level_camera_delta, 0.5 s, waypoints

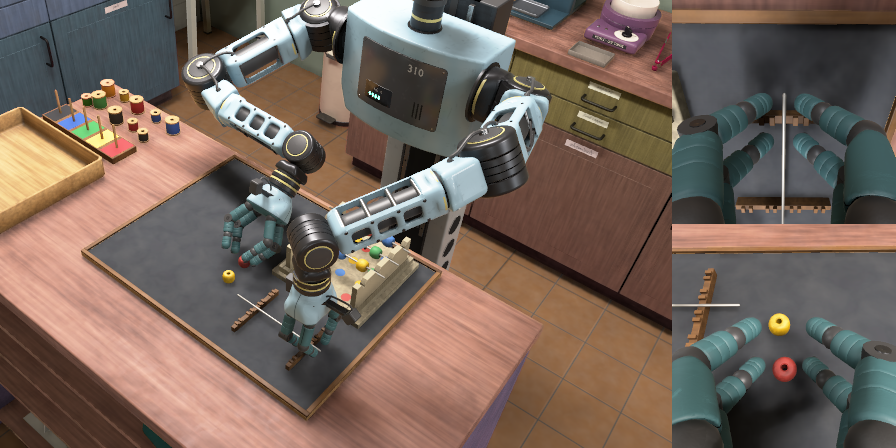R -105 896 901, -48 62 -63, -80 0 61, 33, tips 19 -25 131, 19 25 131, -19 24 131, -19 -24 131. L 30 912 715, 4 100 -3, -61 0 -79, 16, tips 19 15 131, 19 -17 131, -19 -16 131, -19 16 131. Base. Camera 949, 5 67 74, 100 -8 0

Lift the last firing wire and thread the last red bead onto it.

R500514500500500500499m500500500r500500500 L499509500500500500497t500499501i500502500m500502500r500498500
